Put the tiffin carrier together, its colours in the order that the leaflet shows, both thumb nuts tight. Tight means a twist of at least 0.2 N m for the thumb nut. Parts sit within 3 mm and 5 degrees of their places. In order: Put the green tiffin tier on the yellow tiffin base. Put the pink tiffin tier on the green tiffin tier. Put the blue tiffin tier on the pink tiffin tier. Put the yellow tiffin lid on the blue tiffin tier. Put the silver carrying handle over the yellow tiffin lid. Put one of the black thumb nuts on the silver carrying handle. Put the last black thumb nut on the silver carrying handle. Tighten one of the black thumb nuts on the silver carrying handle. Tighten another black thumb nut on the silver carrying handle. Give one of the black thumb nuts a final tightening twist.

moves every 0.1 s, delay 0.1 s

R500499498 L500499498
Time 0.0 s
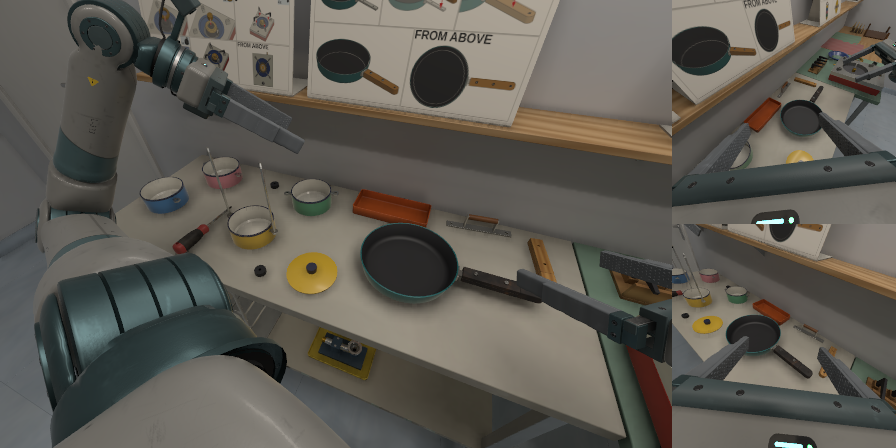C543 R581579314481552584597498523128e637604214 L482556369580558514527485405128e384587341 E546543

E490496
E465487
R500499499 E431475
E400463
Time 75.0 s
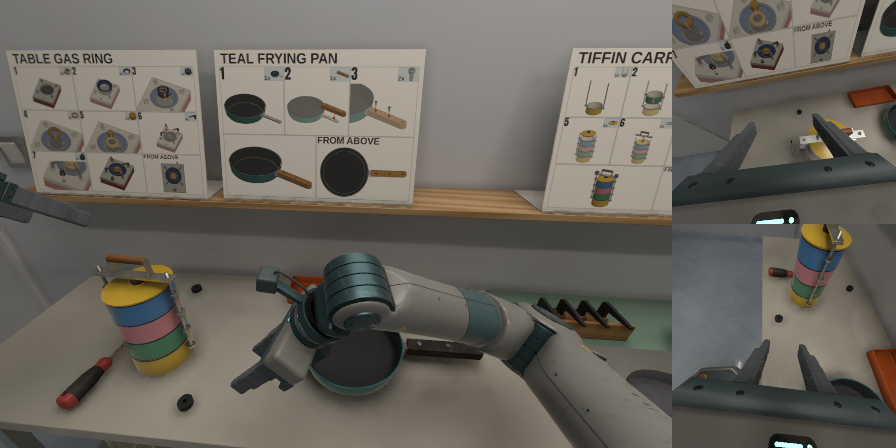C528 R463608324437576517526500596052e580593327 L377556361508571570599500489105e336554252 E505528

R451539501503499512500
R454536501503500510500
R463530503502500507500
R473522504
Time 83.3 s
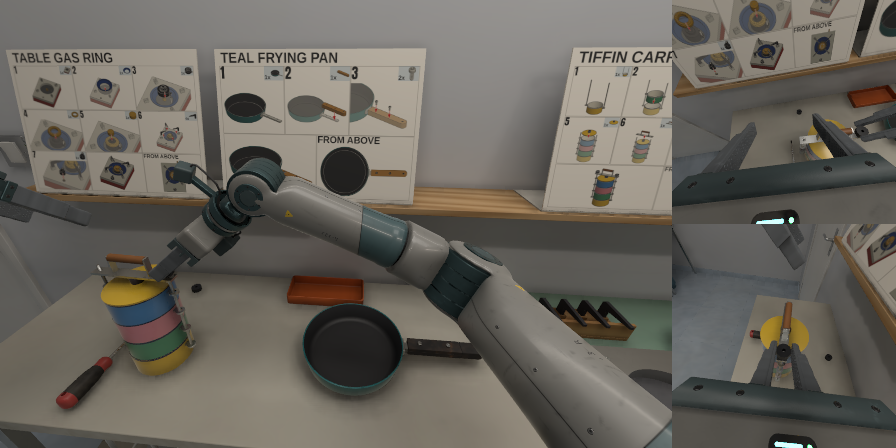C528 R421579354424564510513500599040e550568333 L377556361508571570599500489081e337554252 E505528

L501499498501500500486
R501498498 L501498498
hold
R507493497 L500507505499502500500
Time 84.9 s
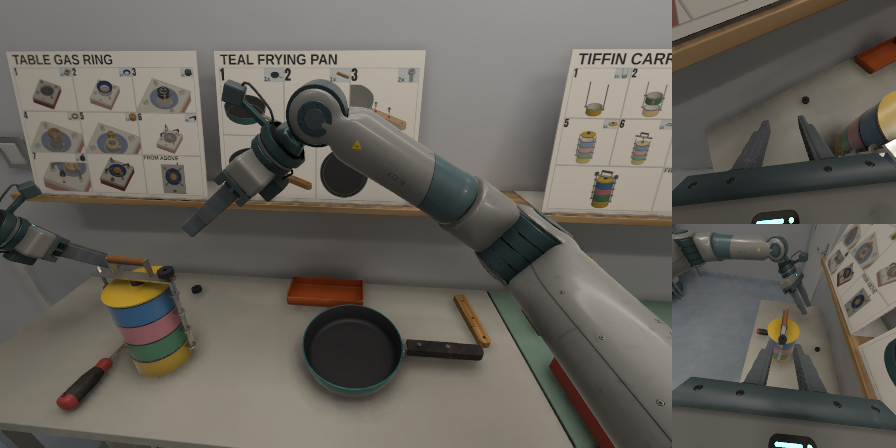C528 R444553351424564509512500599036e567553334 L366603389533575557587499450052e339560266 E505528

L543541515508516495500e507513522
L550535515508514495500e508512523
L550531515507512495500
L542526515505508496500
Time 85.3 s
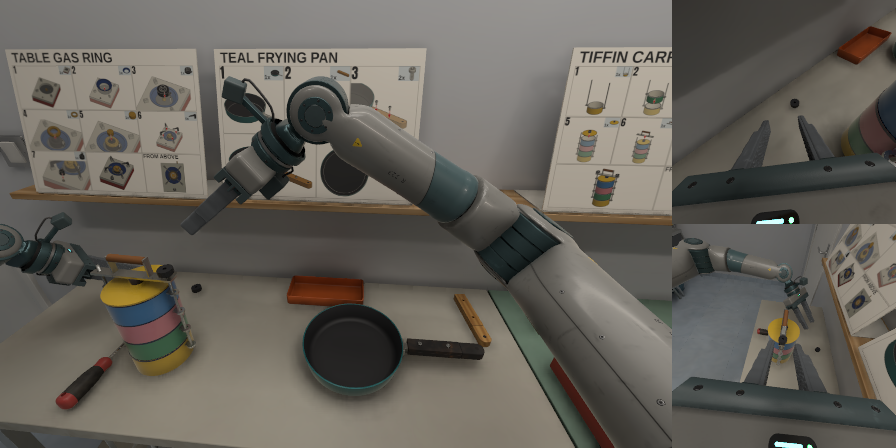C528 R444552351424564509512500599036e567553334 L378616394547569556577500436052e341563271 E505528

L532521514503505497500
L519514511
hold
L504501501
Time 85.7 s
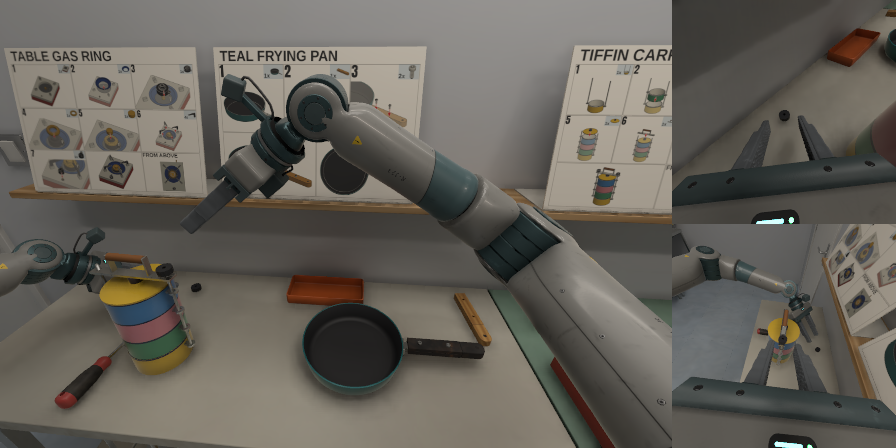C528 R444552351424564509512500599036e567553334 L391625400554564555571500430052e344567279 E505528

hold
hold
hold
L508507506
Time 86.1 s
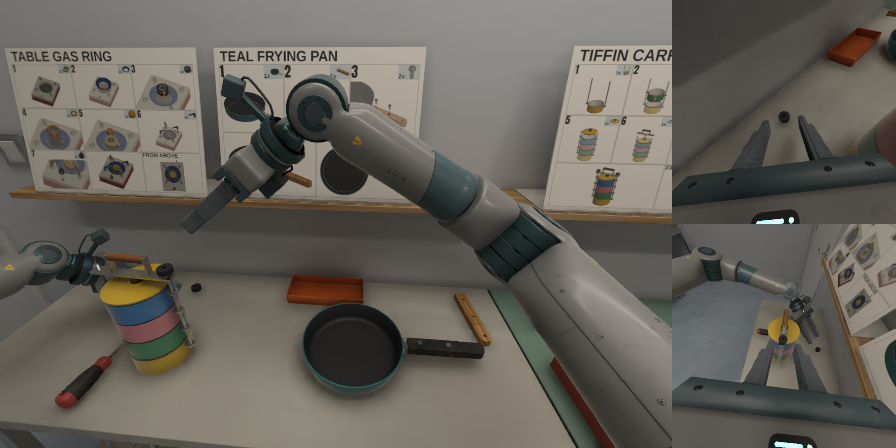C528 R444552351424564509512500599036e567553334 L391625400554564555571500430052e344567279 E505528

L514515513
L520521518
L520521519500500501500
L518519516
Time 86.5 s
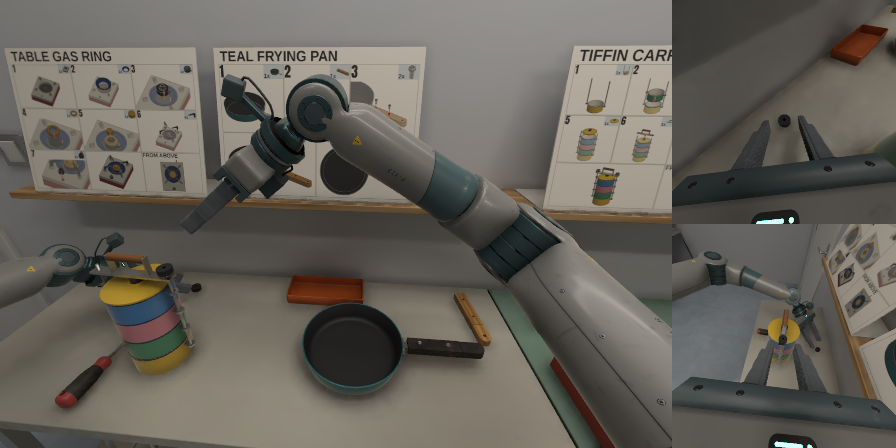C528 R444552351424564509512500599036e567553334 L396631405554564555571500430052e347569284 E505528

L514515512
L510509507
hold
L503500501
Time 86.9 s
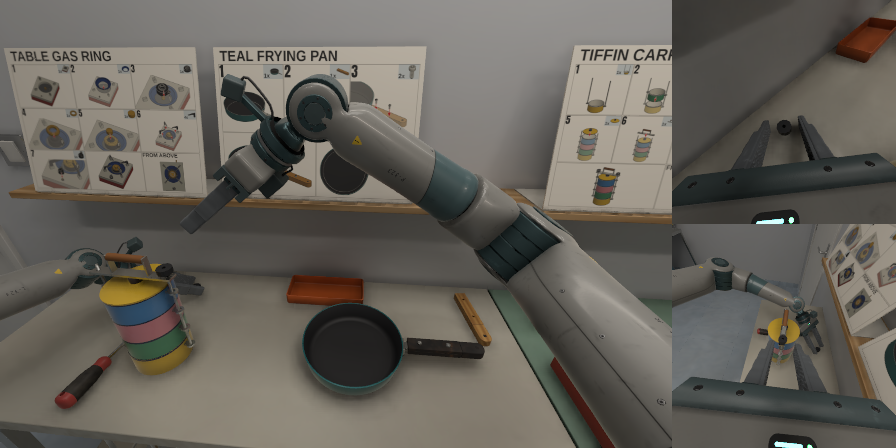C528 R444552351424564509512500599036e567553334 L400636409554564554571500429052e350572290 E505528

hold
hold
hold
L501498499500500500460
L501498499500500500460
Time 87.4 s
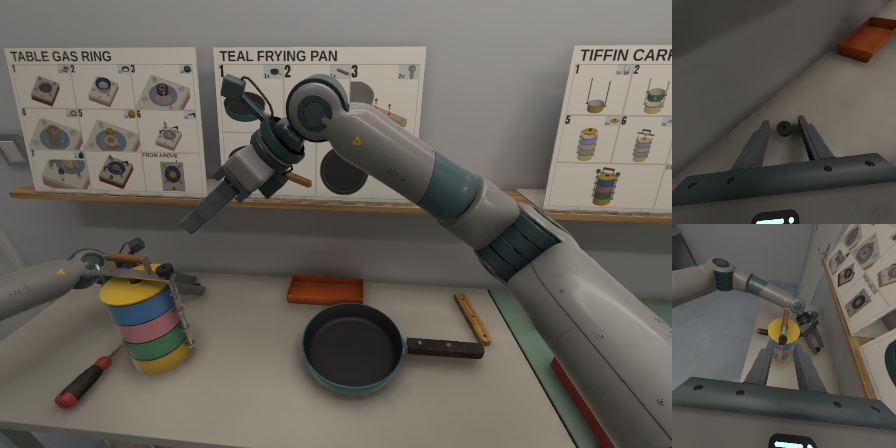C528 R444552351424564509512500599036e567553334 L400636409554564555571500430052e351572290 E505528

L501498499500500500460
L501499499500500500490
L500496498500500500490
L498483497500500500490
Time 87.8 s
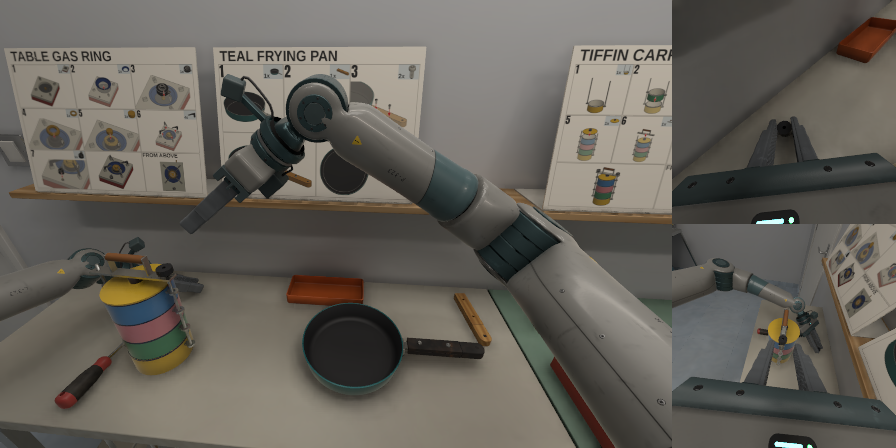C528 R444552351424564509512500599036e567553334 L400636409554564554571500430026e351572291 E505528

L494468495
L482458488500501500500
L469457480500502500500
L459458473
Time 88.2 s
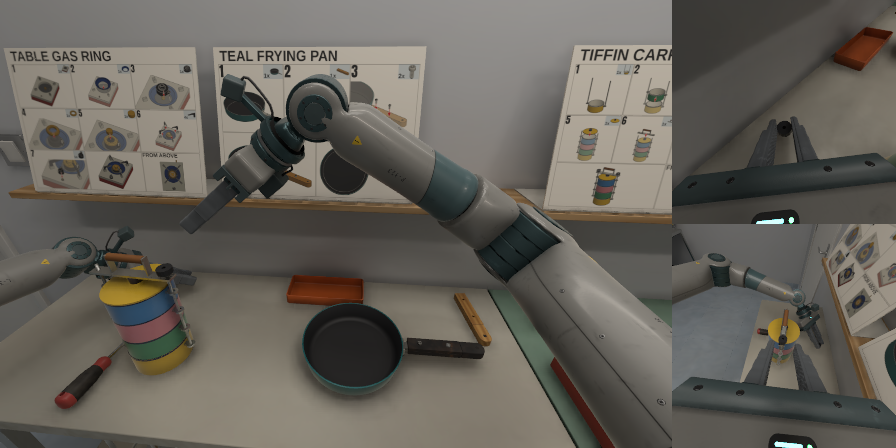C528 R444552351424564509512500599036e567553334 L395624406554564554571500429026e347568285 E505528

L456460470
L456460468500498500500
L458460466499495500500
L461459463499491500500
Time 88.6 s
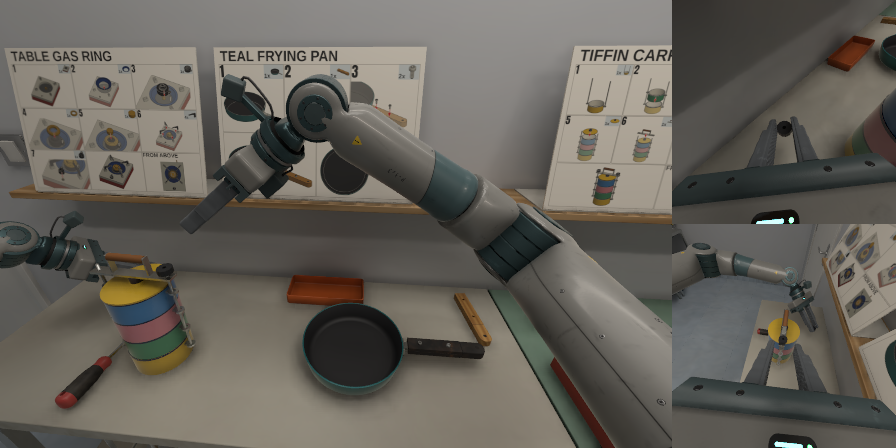C528 R444552351424564509512500599036e567553334 L379611395553564555572500431026e342563272 E505528

L465458461500487500500
L471459461500483500500
L478459461500480500500
L489460462500478500500
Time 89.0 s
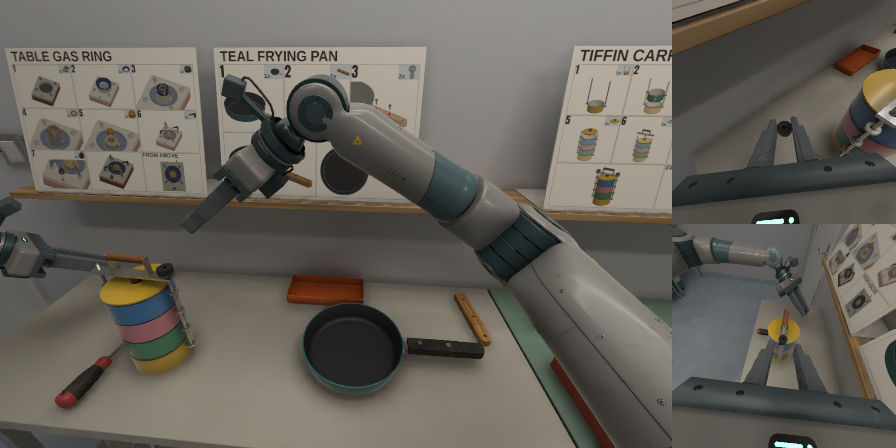C528 R444552351424564509512500599036e567553334 L368598384543565563582500443026e338559258 E505528

R501499499 L500460463500478500500
L514458464500479500500
L525457466500480499500
L536457470500482499500
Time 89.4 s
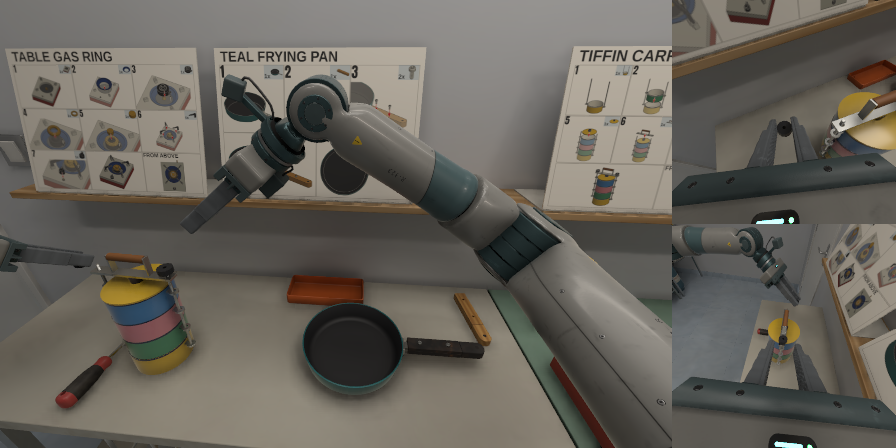C528 R444552351424564509512500599036e567553334 L369584371525565572594501467026e335556241 E505528

L542462474500485499500
L543471480500489500500
L538482485500492500500
L526497491
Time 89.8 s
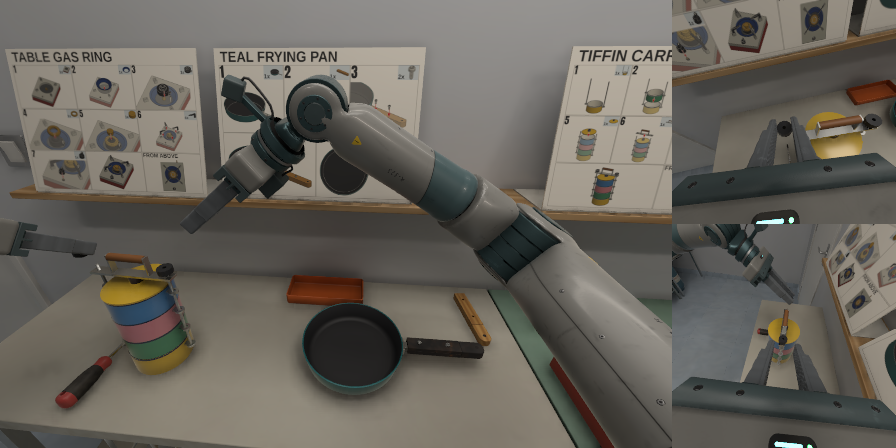C528 R444552352424564509512500599036e567553334 L384571362511564576599501485026e335555242 E505528

L514509495
L505512497
L502507498
L501502498
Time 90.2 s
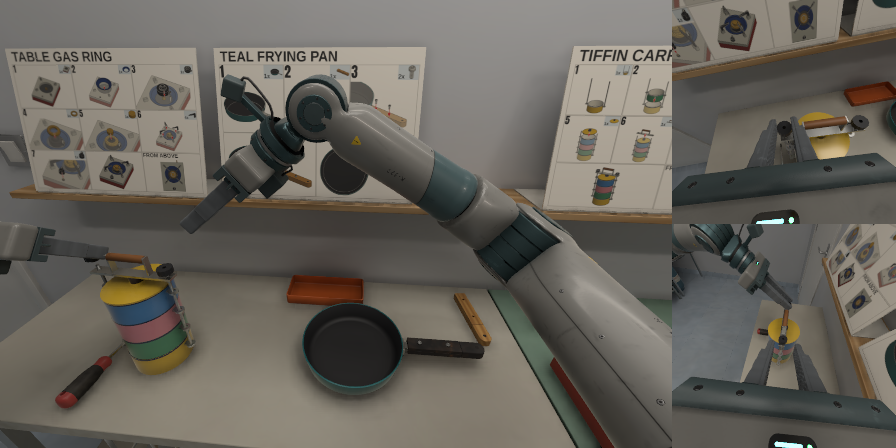C528 R444552351424564509512500599036e567553334 L387575361510564576599500487026e335555242 E505528

hold
L501500499500499500500
L501499499
hold
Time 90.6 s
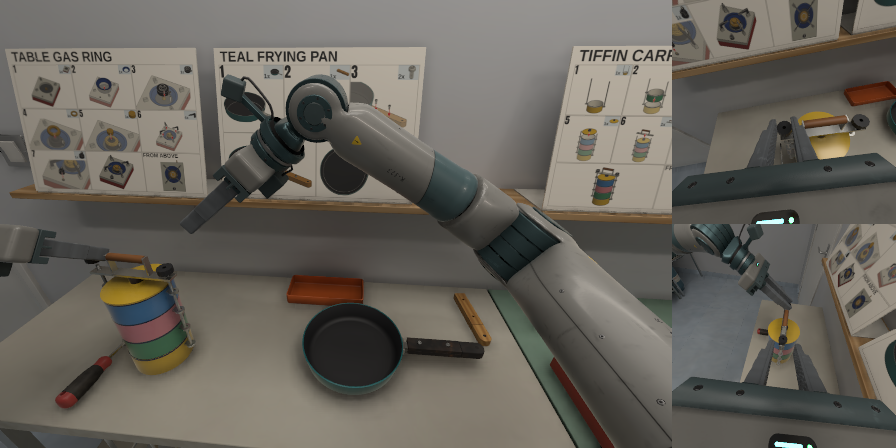C528 R444552351424564509512500599036e567553334 L387575361509564576599500488026e335555242 E505528

hold
L501499499
L501500500500501500500
L501501500
L501502499
L501503499
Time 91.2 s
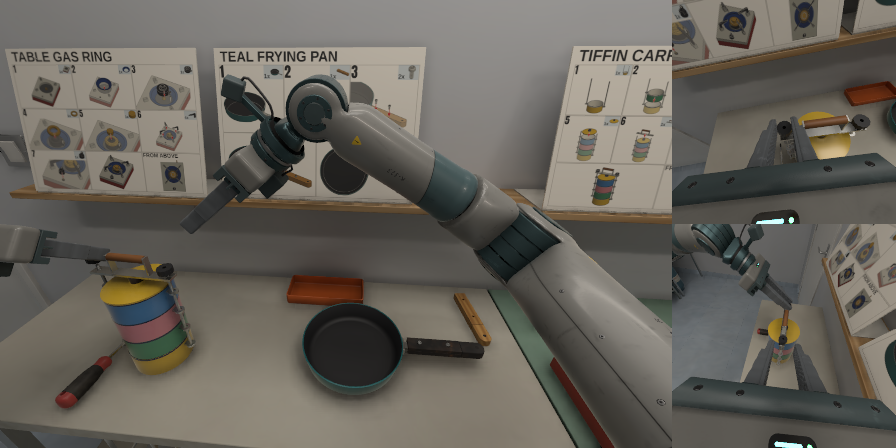C528 R444552351424564509512500599036e567553334 L387575361510564576599500487026e335555242 E505528

L501503498
L501503499
L501503499
L501503499
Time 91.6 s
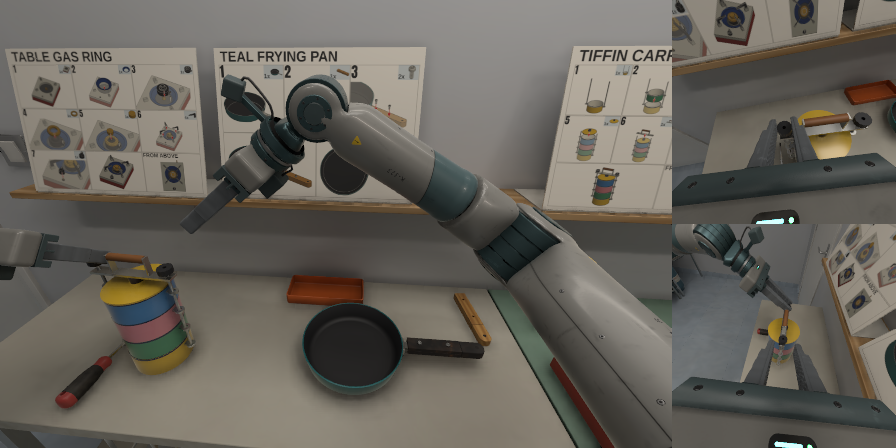C528 R444552351424564509512500599036e567553334 L387577361510564576599500487026e335555241 E505528

L501503499
L501502499
hold
hold
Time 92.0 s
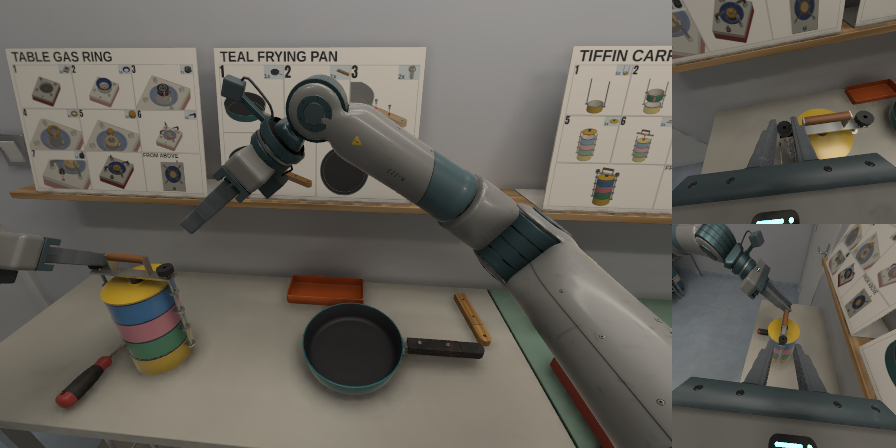C528 R444552351424564509512500599036e567553334 L387578361510564576599500487026e335555241 E505528

hold
hold
L502499499500500500514
L502499499500500500505
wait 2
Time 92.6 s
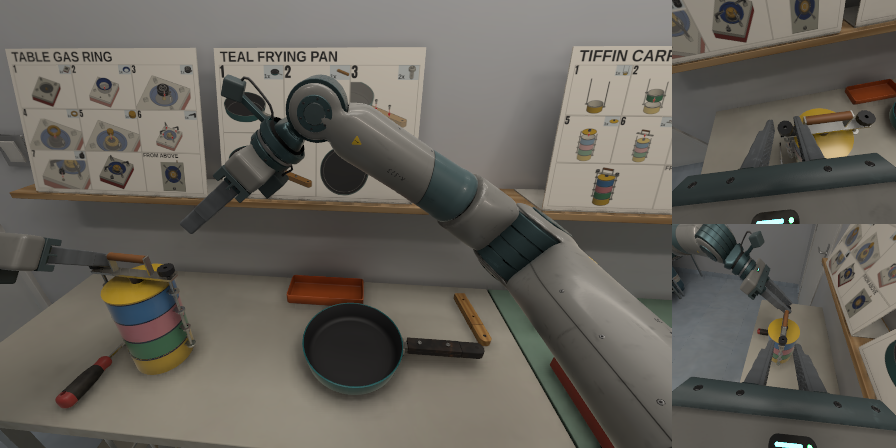C528 R444552351424564509512500599036e567553334 L387579361510564576599500487031e335555241 E505528

L500494493
L499487484
L496478474e499501482
L494473466
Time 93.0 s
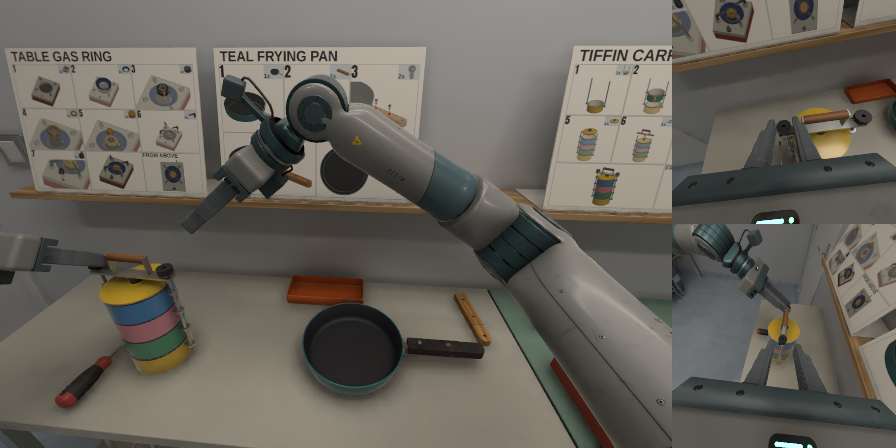C528 R444552351424564509512500599036e567553334 L387577359510564576599500487031e335555239 E505528

L487480463498500500500
L478497465495500501500
L472510472493500501500
L474514479493500501500
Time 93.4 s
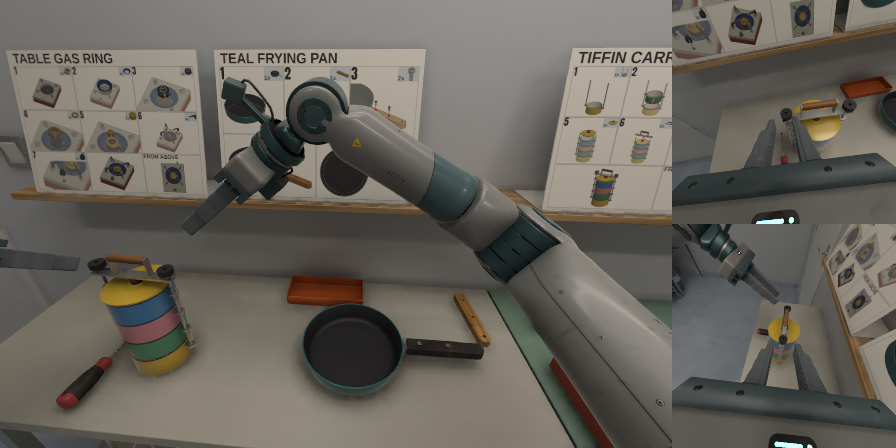C528 R444553351424564509512500599036e567553334 L383572348509566575599500487031e335556229 E505528

L482510485
L491505491497500500500
hold
hold
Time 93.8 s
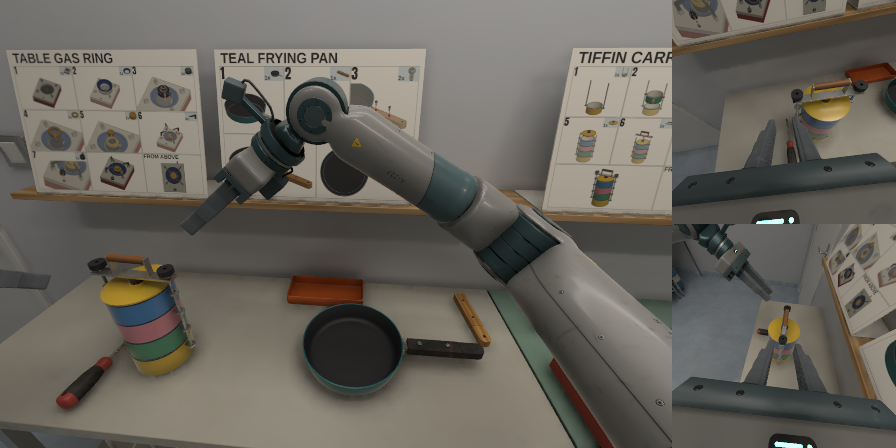C528 R444553352424564509512500599036e567553334 L375576342509571570599500487031e337555221 E505528

hold
R501498499
R501494499e498495500 L501494499e499499503
R501487498e498488500 L501487499e499491502
R501479498e498480500 L501478499e499482502
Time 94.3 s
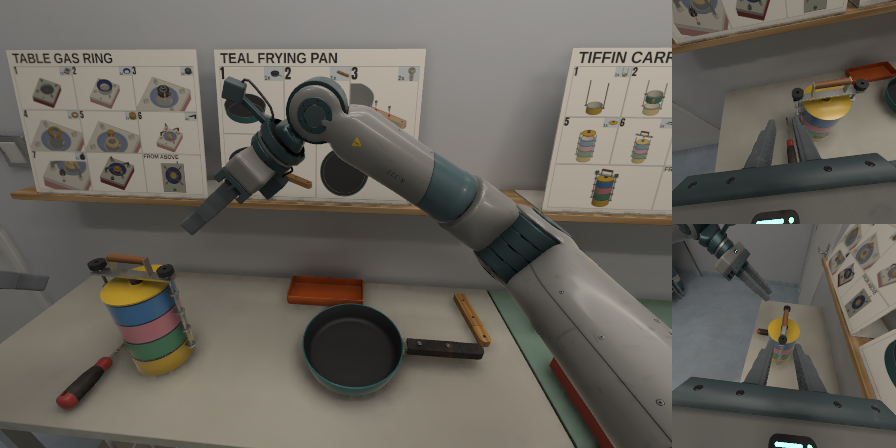C528 R444552352424564509512500599036e567552334 L375576342509571570599500487031e336555221 E505528

R501471498e498473500 L501471499e500474502
R501469499e497471500 L502468499e499475503
R501470499e497473500 L502470499e499475502
R501473499e497475500 L501472499e499476502
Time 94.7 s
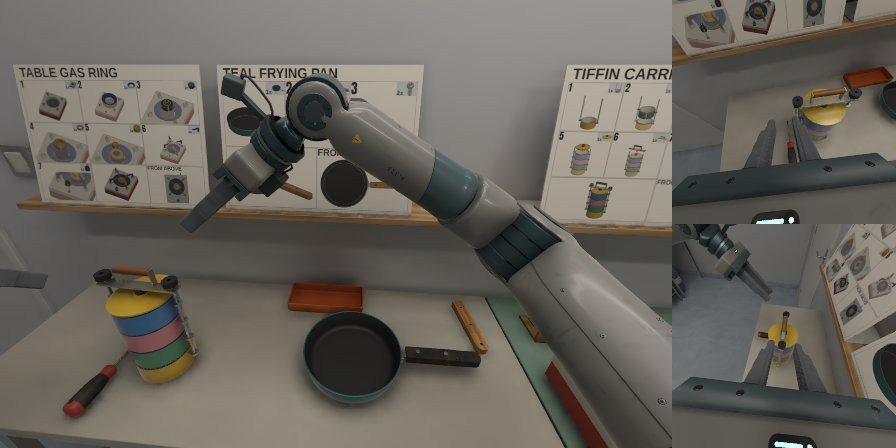C528 R444551352424564509512500599036e567552334 L375575342509571570599500487031e336556222 E505528

R501475499e498476500 L501475499e499475500
R502474499e498475500 L501474499e499475501
R502473498e498475500 L501473499e499474500
R502475498e498476500 L501474499e499474500
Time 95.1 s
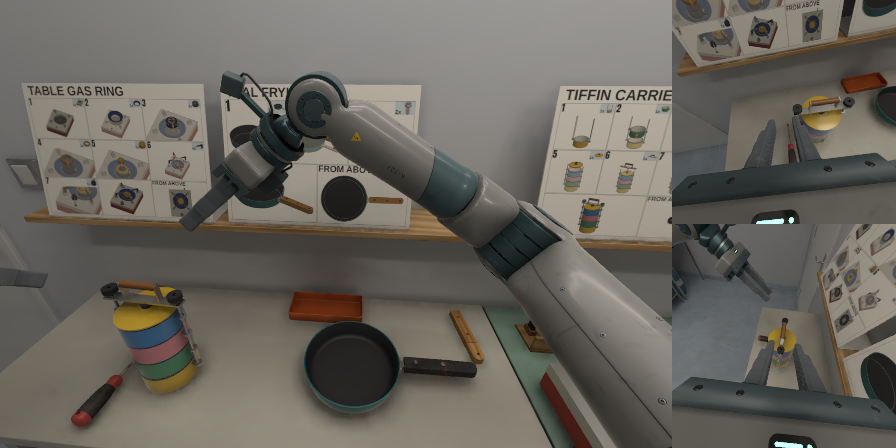C528 R444551352424564509512500599036e567552334 L375575342509571570599500487031e336556222 E505528

R501480498e499480500 L501480499e500474499
Re500487500 L501488499e500483499
R501495499
L501498498
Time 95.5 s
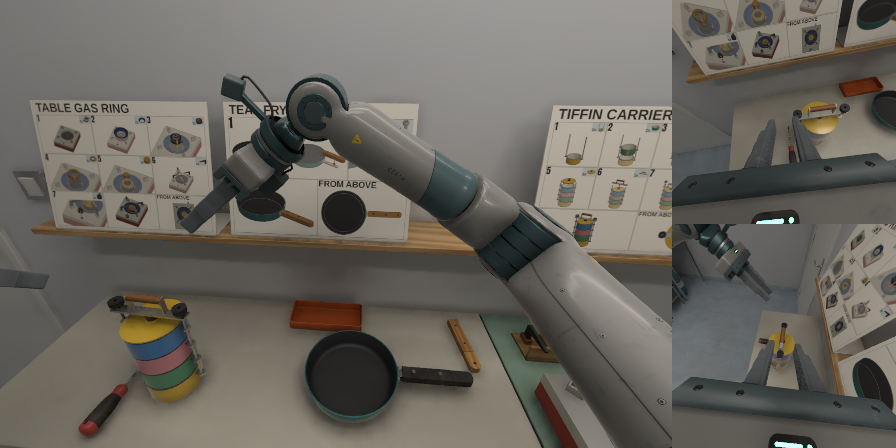C528 R444552352424564509512500599036e567553334 L375575342509571570599500487031e336555221 E505528

hold
hold
hold
B500503500
B500513500
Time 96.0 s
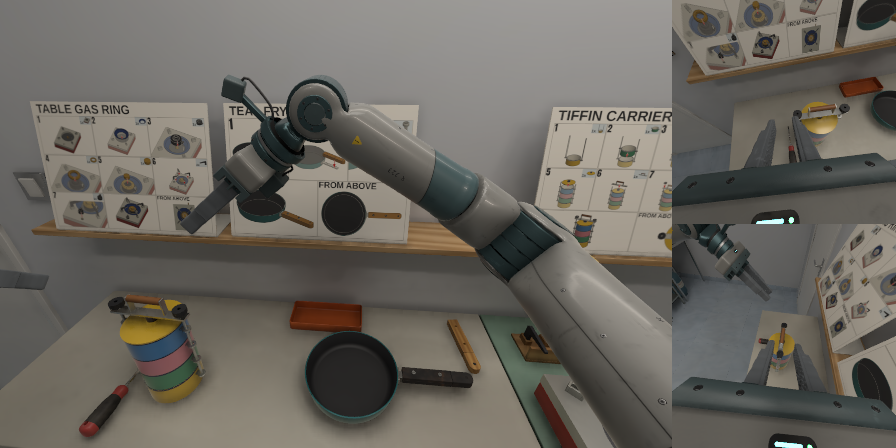C528 R444552352424564509512500599036e567552334 L375575342509571570599500487031e337555221 E505528

B499528500
B499540500
B499544500
B499540500
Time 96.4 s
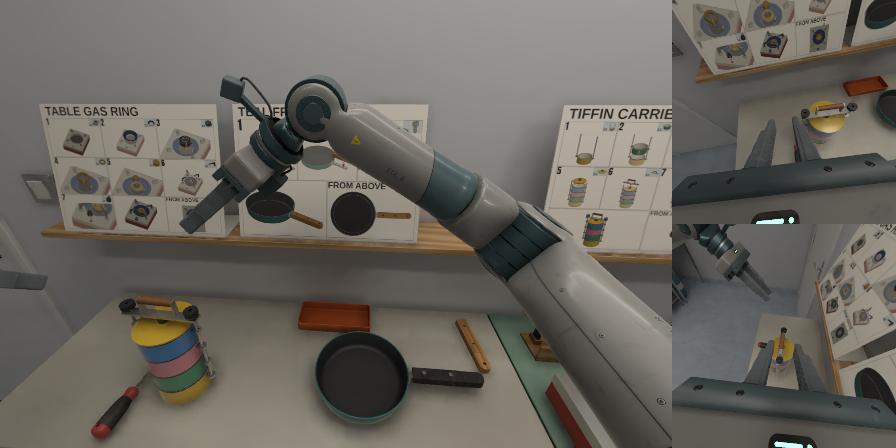C528 R443552352423564509512500599036e565552334 L374575342509571570599500487031e334555221 E505528

B499529500
B500514500
hold
hold
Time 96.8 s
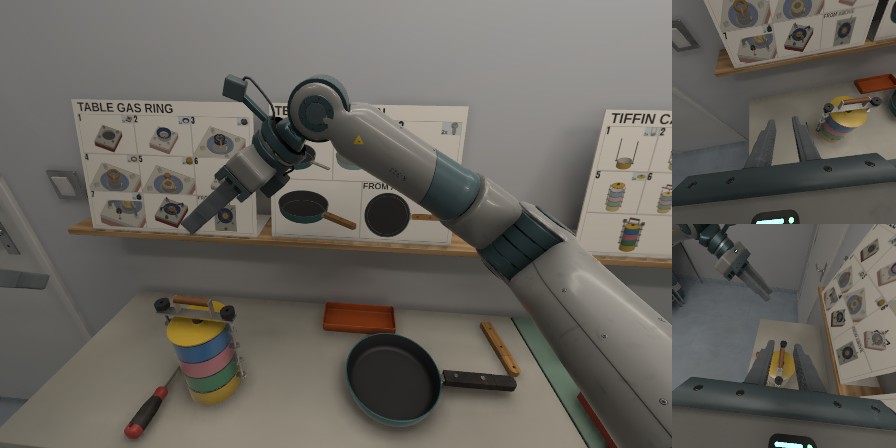C528 R445552351424564509512500599036e571552334 L376576342510571570599499487031e339555222 E505528

hold
hold
hold
hold
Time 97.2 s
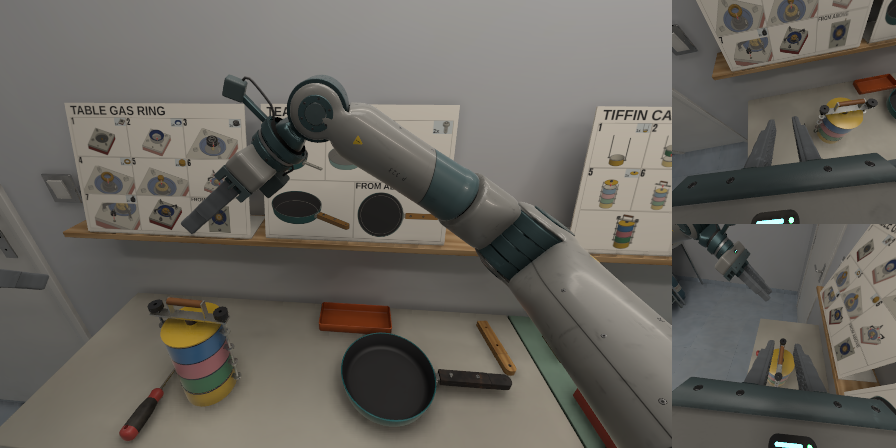C528 R444552352424564509512500599036e566552334 L375575342509571570599500487031e336555221 E505528

hold
hold
hold
hold
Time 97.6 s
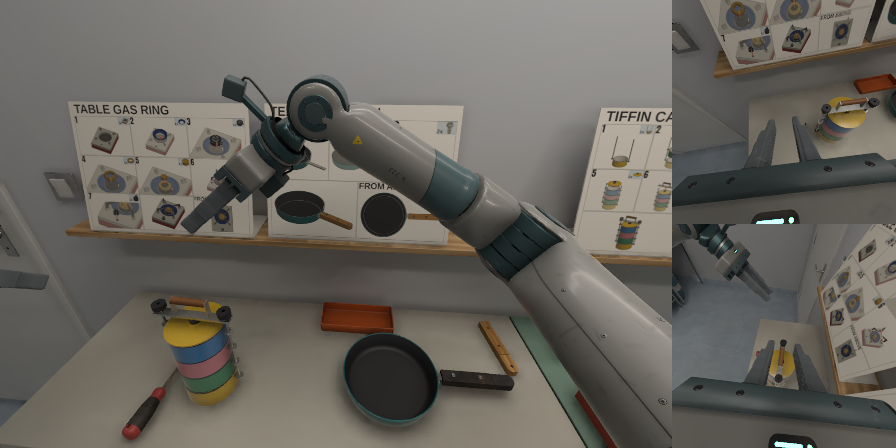C528 R444552352424564509512500599036e568552334 L375575342509571570599500487031e336555221 E505528

hold
R502520498500500498540 L520502502497502501504
R505541497500499496540 L541506506493505501500
R508559497500499495540 L559509510489507502500
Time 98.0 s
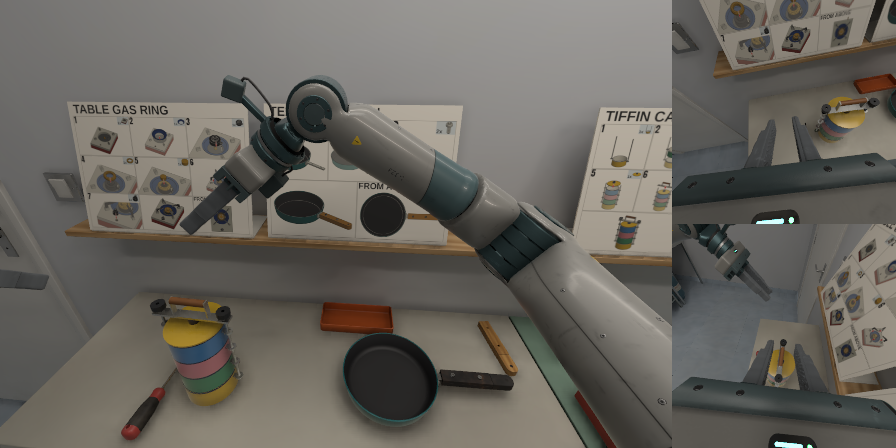C528 R444555352425565509512500599068e569555335 L378576342510572568599500486035e336555227 E505528

R509565498500499495540 L563511512487507503500
R508567497500499495535 L564512511486506503500
R506567495500500496500 L562512511485506504500
R505566494 L557513512483505504500
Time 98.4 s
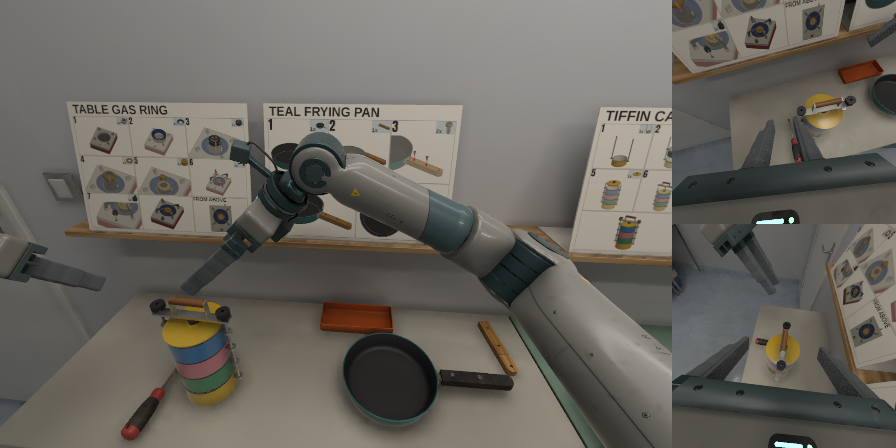C528 R446576351428569508511499599128e571565334 L397580346512581557598500479035e336555248 E505528

R506566495500501499500 L550514513481503505500e529500593
R507566497500502502500 L535514514480499505500e531497579
R506565497500503504500 L519513513480496505500
R505564496501505507500 L503512511480493505500
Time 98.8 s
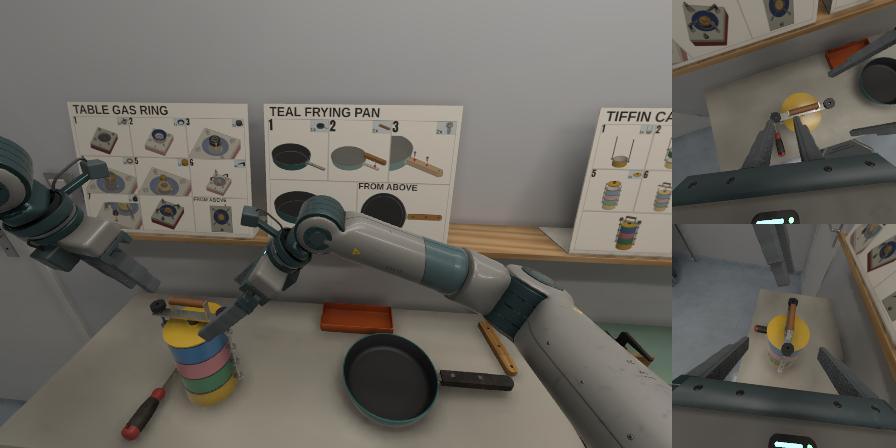C528 R448603350429569510512499599128e576585330 L415586351509594534597500476035e347555285 E505528

R503563496501506509500 L493510509480492505500
R503563497502506510500 L486509509481491504500
R503563498502506511500 L484510508483491503500e515496522
R502561499502506512500 L487513507487493502500e510495514
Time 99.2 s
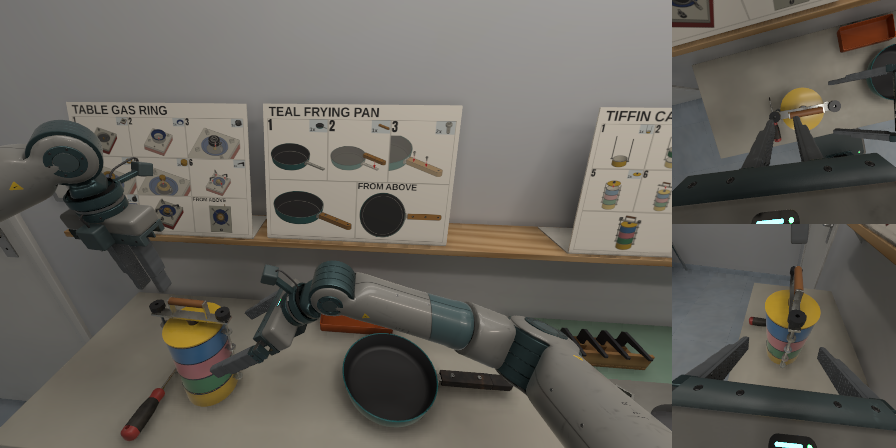C528 R448623349423563515518500598128e581601323 L413589355503599513599499484035e352555295 E505528

R498557499502506512500 L491516504491495502500e505496507
R491544501502505509500 L495512501e502500503
R486530503 L498506499
R487514502
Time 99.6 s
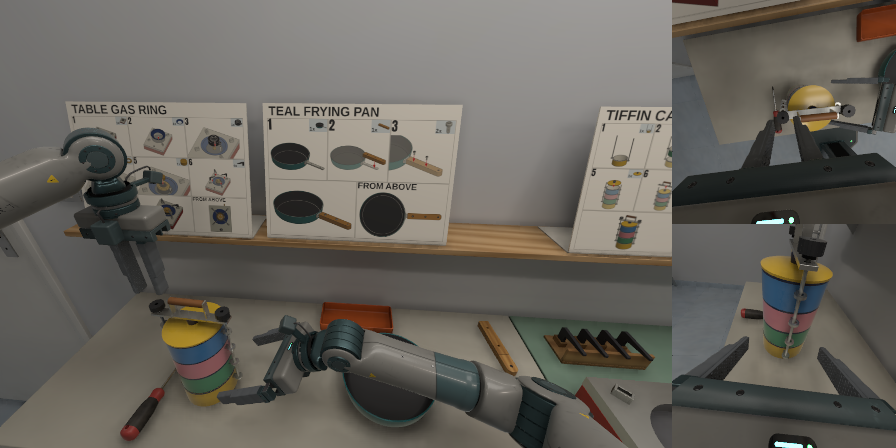C528 R447644349417551522525500597128e582623310 L409595357500600500600500491035e354553298 E505528

hold
hold
hold
hold
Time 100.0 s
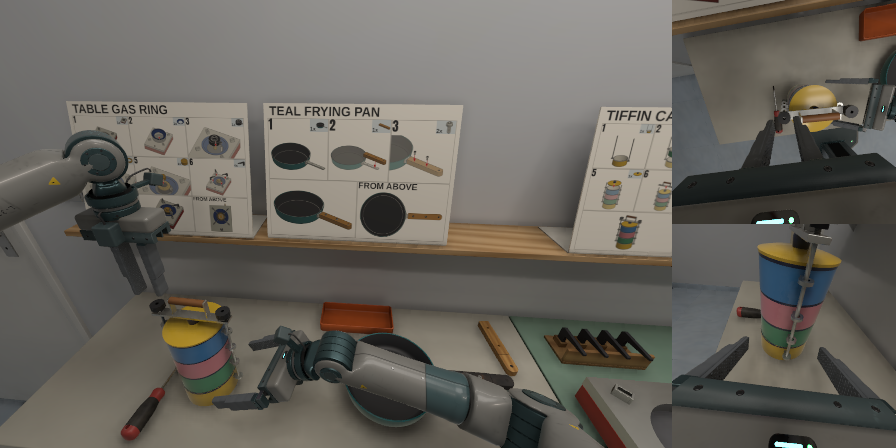C528 R444647350417550522526500597128e581624309 L409595357500600500600500491035e354553298 E505528

R495502501 L501498499500481500500
R489506503501501500500 L500499499500461500500
R483510504 L501499499500447500500
R480512504 L501499499500444500500
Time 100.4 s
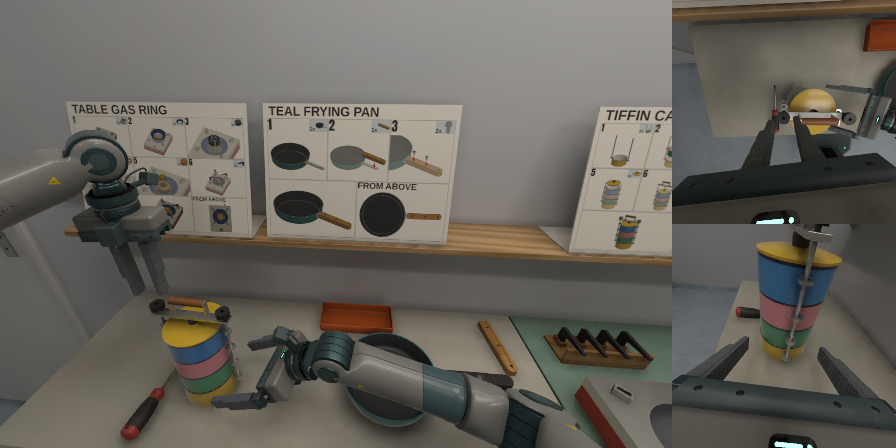C528 R443648351417550523526500597128e579625310 L409595357500600500599500511035e354553298 E505528

R479512505500500501500 L501499498500443500500
R479511505 L501498498500443500500
R480510505 L501499499500443500500e501496501
R482510504 L501498499500444500500
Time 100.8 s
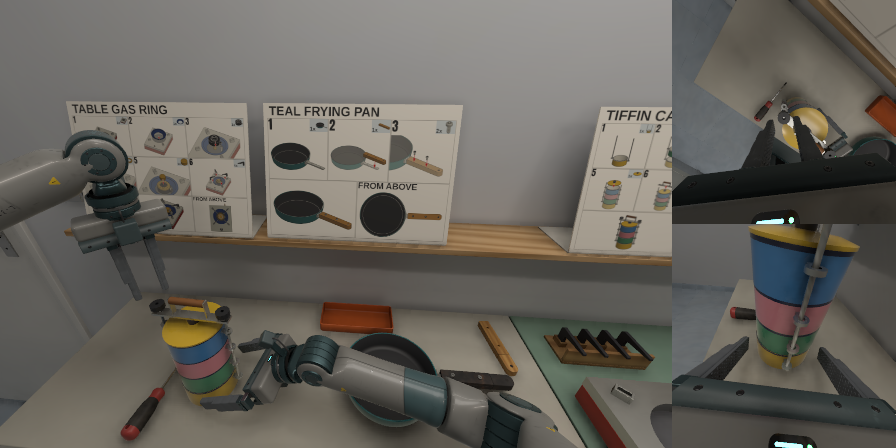C528 R434653353416550523526500596128e570627309 L409595357500600500563500578035e354553298 E505528

R483509504 L501499499500444500500
R484509504 L501499498500444500500
R485507503 L501499499500443500500
R488507503 L501499499500446500500
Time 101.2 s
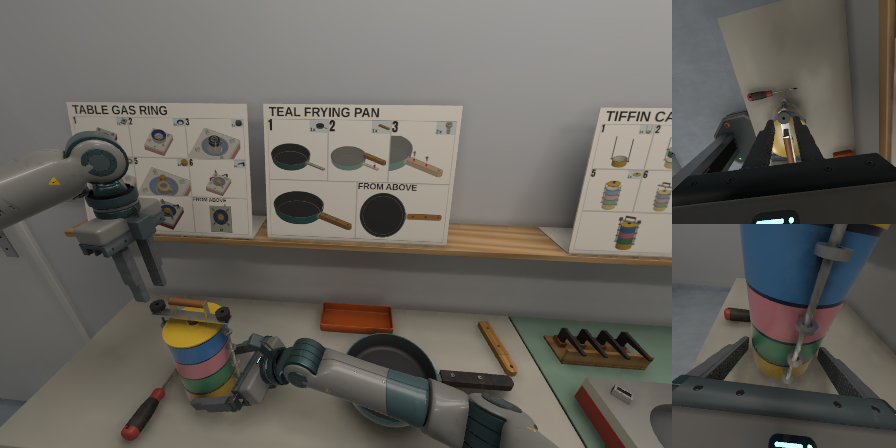C528 R429657355416550523526500596128e565627309 L409595357500600500508500600035e354552297 E505528

R490506502 L501498499500462500500
R492504502
R495502500
hold
